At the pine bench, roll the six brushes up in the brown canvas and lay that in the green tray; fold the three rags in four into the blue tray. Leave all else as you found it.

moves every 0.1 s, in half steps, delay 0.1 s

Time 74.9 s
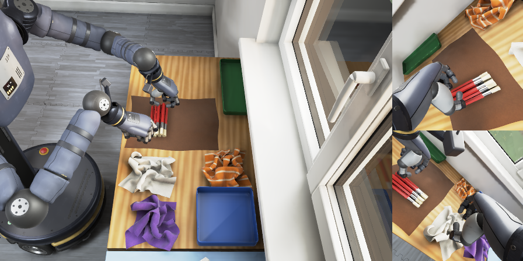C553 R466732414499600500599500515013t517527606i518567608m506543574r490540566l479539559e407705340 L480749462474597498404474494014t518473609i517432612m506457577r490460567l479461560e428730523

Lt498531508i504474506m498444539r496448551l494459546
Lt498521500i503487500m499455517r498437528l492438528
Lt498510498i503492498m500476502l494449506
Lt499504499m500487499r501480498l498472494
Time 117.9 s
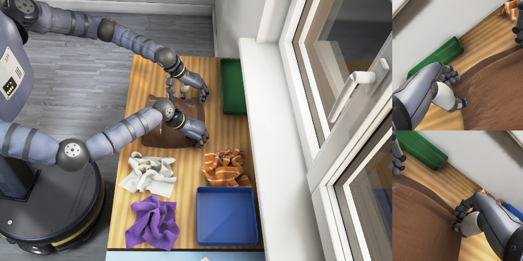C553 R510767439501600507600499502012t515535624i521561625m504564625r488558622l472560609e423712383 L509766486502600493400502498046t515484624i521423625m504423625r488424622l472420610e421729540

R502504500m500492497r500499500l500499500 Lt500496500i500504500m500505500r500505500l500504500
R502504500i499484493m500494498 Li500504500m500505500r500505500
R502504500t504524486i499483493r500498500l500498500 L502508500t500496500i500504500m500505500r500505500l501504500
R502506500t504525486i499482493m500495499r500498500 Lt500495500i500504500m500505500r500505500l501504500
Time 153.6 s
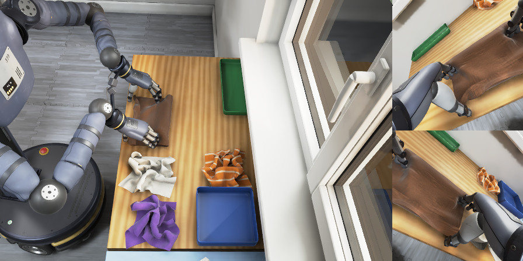C553 R461766436501600505600499502095t515494624i521603625m504604625r487600621l472597606e411721355 L460766484501600495400501499096t515507624i521397625m504396625r487399622l472400605e404726561

R496500500i499500500 L498504500m500498500
R494500501t500497499i500501500m500504500r500504500l499504498 L496502500t500503499i500498500m500497500r500496500l500497498
R496496500 L496498500
R496490500m499501500 L496492500l499496498
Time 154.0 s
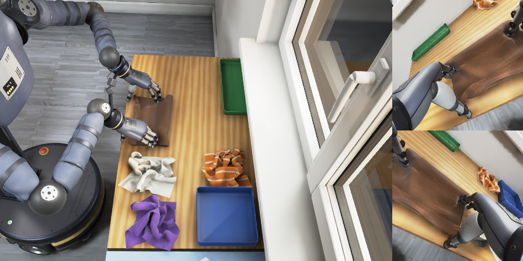C553 R459766436501600505600499502096t515490623i521606624m504609625r487604621l472603603e411721355 L459766484501600495400501499096t515510624i521395625m504393625r488395622l473400605e404726562

R498484500m500498500 L498484500
R498478500m500497500 L498478500m500502500
R500474500m500497500 L500476498m500503500
R500476500 L500476500
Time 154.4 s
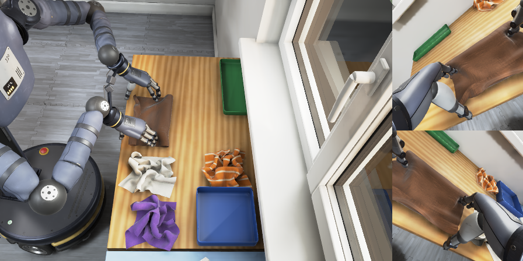C553 R459763436501600505600499502096t515489623i521605624m504608625r487606621l472604603e411720355 L458763484501600495400501499096t515512623i521396625m504392625r487393622l472396603e404725562

R500486500 L500484500
hold
hold
hold
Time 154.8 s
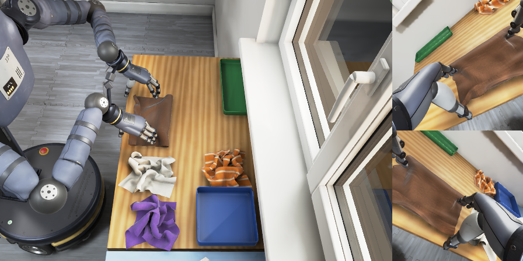C553 R459760436501600505600499502096t515489623i521605624m504606625r487606621l472604603e412719355 L458760484501600495400501499096t515512623i521396625m504394625r487393622l472396603e405724562

R499496494i499500500m500499500 L504498496502500500500t500499500i500499500r500501500
R500494486500498500500t500501500i500499500m500498500r501498500l500499500 L511494491t500498501i500501500m500502500r500503500l500501501
R503490473500496500500e493482475 L520488484502500500500
R504486465500496500500t500502501i500498501m500497501r500497500l500499501 L528484477504500502500t500497501i500503501m500504500r500503500l500502501
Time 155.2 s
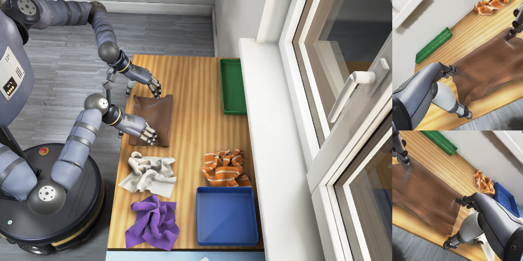C553 R459759434501600505600499503096t515489623i521604625m504605625r487605621l472603603e411718354 L460759483501600496400501499096t515511623i521397625m504395625r487396622l472397603e407725560

R505482457500496500500 L531482472506500501500
R505480453500496500500t500503501i500497501m500497500r500497500l500498501 L533482470t500497501i500503501m500503500r500503500
R503480453500494502500 L533486468504498500500t500494501m500500501r500502500l500501501
R505480453500494502500t500503501i500497500m500497500r500497500l501500500 L533492466t500498500i500502500m500502500r500502500l500499500
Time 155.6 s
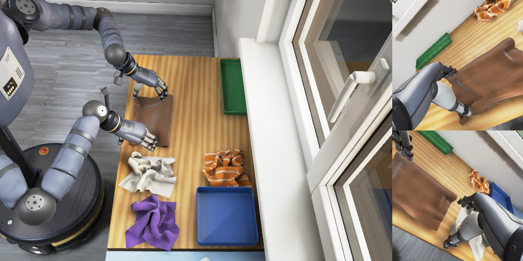C553 R460755425501600505600499506095t515492624i521601626m504602625r487602621l472601604e408714345 L467755477500600499400500498094t515508624i521400626m504399625r487399622l472398604e414726553

R505480453500496500500t500506501i500497500m500499500l500499501 L532498464502500500500t500495501i500501500l500502501
R505480453500496500500t500503500m500496500r500497500l500500501 L532502464t500501499r500501500
R507480451498494500500t500506501i500498501m500498500l500496502 L530504464t500496501i500501500m500499500e524498463
R511480451498494500500t500515501i500492501m500494500r500496500l500495502 L530504464t500492501i500504501m500501500r500501500l500501501
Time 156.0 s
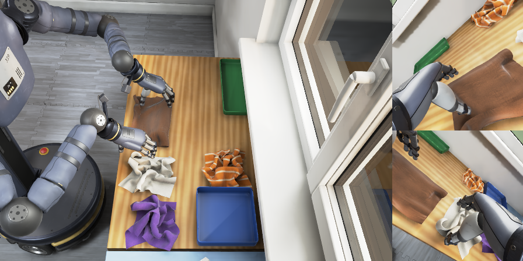C553 R461751414500600505599500510087t515497625i521598626m504599625r488599621l472600605e402710337 L474755469500600501400500498088t515504625i521401626m504400625r487400622l472400605e421727543

R513480450498494500500t500501500i500499500m500499500 L527504467t500499500i500499500m500501500
R511480451496494500500t500509500i500496500m500497500r500496500l500498501 L521508472t500497500i500501500m500503500
R511480451496496500500t500494498i500502499m500497500r500496500 L514512482t500494500i500503500m500503500
R511480453496496500500t500498499i500499499m500495500r500495500l500499500 L505514493t500505499i500500499m500501500
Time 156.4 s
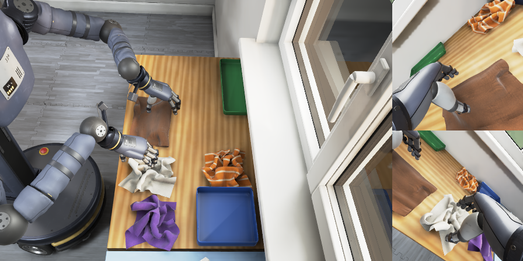C553 R463746403500600502599500515074t515505626i521594626m504595625r488595621l473593608e397706330 L480756462500600501400500498082t515499625i521403626m504402625r487401622l472402606e425727535

R511482455498494498500t500498499i500499499m500495500e480480480 L502516498m500499500
R510484459498494498500t500502500i500497500r500497500e480480480 L500518500i500497499
R507488469i500499500m500499500 L500518500
R504492483t501512500i500494500m500497500 L500518500
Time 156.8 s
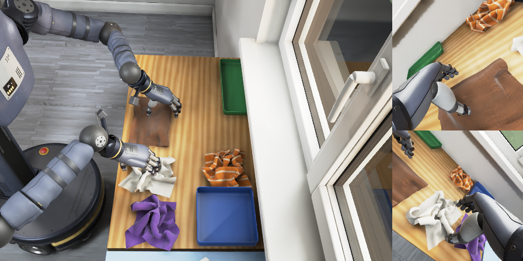C553 R466742393500600500598500519072t515504625i521592626m504590625r488590621l473592608e392702326 L480760461500600500400500498087t515504624i521402625m504402625r487401622l472402606e425728534

R501498492498500500500t500502500i500499500m500499500 L500518500
Rt500510500i500494500m500496500 L500518502
R500500500t500494500i500501500m500501500l500498501 L500516500
L498514500
